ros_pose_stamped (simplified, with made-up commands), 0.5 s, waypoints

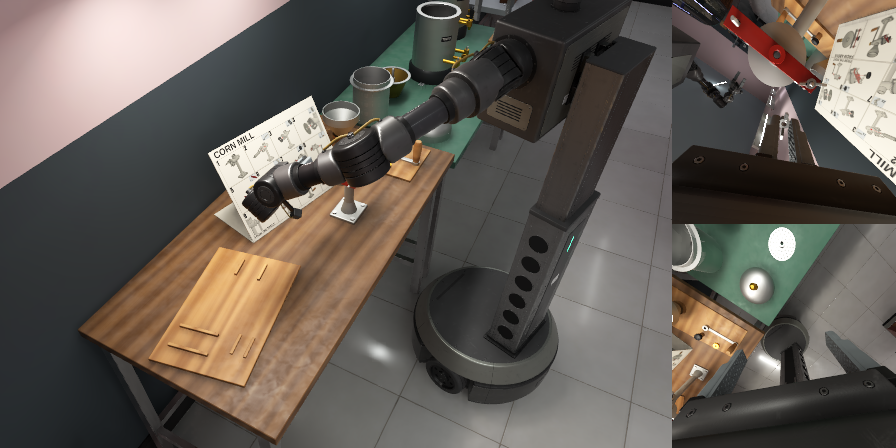R 399 -299 442, 0 0 -100, -42 -91 0, 110. L 409 549 284, 29 -95 -7, 87 29 -40, 14. Base. Camera -461 1299 1155, 51 -51 -69, -71 -70 -1
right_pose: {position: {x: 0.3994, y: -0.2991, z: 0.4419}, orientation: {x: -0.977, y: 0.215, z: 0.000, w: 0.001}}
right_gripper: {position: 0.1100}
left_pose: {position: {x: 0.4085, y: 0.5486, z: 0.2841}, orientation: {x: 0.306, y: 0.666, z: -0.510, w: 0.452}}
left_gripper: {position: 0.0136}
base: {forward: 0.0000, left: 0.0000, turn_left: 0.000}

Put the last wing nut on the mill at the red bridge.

right_pose: {position: {x: 0.3997, y: -0.2992, z: 0.4417}, orientation: {x: -0.977, y: 0.215, z: 0.000, w: 0.001}}
left_pose: {position: {x: 0.3255, y: 0.5420, z: 0.2443}, orientation: {x: 0.254, y: 0.668, z: -0.554, w: 0.427}}
left_gripper: {position: 0.0069}
